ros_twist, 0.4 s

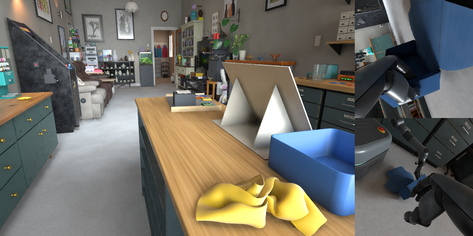R 460 -263 338, 1 1 -100, 7 100 1, 37, tips 17 20 124, 26 73 124, 6 73 125, -15 73 121. L 582 122 108, 80 -38 -46, 45 89 6, 3, tips 16 -34 123, 24 -53 125, 6 -55 124, -13 -55 121. Base. Camera 2341 -555 1096, -96 -4 -27, -4 100 -1

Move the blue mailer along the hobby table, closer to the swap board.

right_twist: {linear: {x: 0.000, y: 0.000, z: 0.000}, angular: {x: 0.00, y: 0.00, z: 0.00}}
right_gripper: {position: 0.037}
right_thumb: {thumb_x: 0.000, thumb_y: 0.000, thumb_z: 0.000}
right_index: {index_x: 0.000, index_y: 0.000, index_z: 0.000}
right_middle: {middle_x: 0.000, middle_y: 0.000, middle_z: 0.000}
right_ring: {ring_x: 0.000, ring_y: 0.000, ring_z: 0.000}
left_twist: {linear: {x: 0.000, y: -0.002, z: 0.059}, angular: {x: 0.00, y: 0.00, z: 0.00}}
left_gripper: {position: 0.000}
left_thumb: {thumb_x: 0.000, thumb_y: 0.000, thumb_z: 0.000}
left_index: {index_x: 0.000, index_y: 0.000, index_z: 0.000}
left_middle: {middle_x: 0.000, middle_y: 0.000, middle_z: 0.000}
left_ring: {ring_x: 0.000, ring_y: 0.000, ring_z: 0.000}
cmd_vel: {linear: {x: 0.000, y: 0.000}, angular: {z: 0.000}}
